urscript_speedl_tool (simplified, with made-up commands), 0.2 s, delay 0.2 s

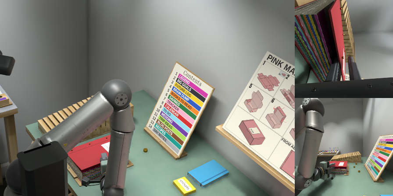R -93 1208 1414, -21 13 97, -8 -99 12, 17. Camera 1282, 3 54 84, 100 -6 0

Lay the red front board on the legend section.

speedl(in_tool([0.002, 0.001, -0.108, 0.17, 0.28, -0.28]), a=5)
rq_move(215)
